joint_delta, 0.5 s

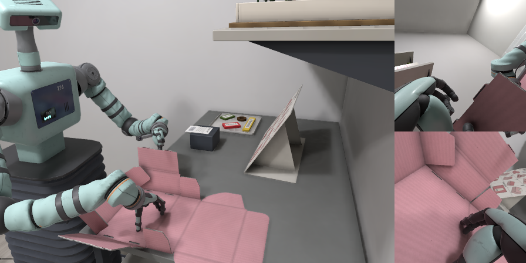R joints 35 36 -22 89 96 -86 -18, 504 -174 14, 2 3 -100, 34 94 4, 80, tips 14 -7 104, 18 89 104, 4 81 107. L joints 27 22 -26 107 86 -32 -33, 486 -18 162, 41 -72 -56, -28 49 -83, 26, tips 14 -13 90, 13 -67 91, 5 -36 62. Torso joints 276. Base. Camera 842 -782 578, -26 88 -39, 96 27 -3

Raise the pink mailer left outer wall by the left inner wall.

R506494486480492491501501t499494498i500500500m501517499 L532615539545512400660502t500501500i500501500m500499501 B500500500
